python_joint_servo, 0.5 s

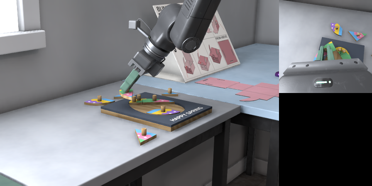R joints 16 56 95 -71 -17 -132, 681 -133 861, 60 13 -79, 20 -98 0, 10. Torso joints 491. Camera 24 795 1158, 53 -80 -27, -83 -55 0
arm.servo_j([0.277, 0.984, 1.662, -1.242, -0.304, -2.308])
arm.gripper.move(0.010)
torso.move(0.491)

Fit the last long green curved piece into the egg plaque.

arm.servo_j([0.381, 1.015, 1.694, -1.224, -0.470, -2.516])
arm.gripper.move(0.000)
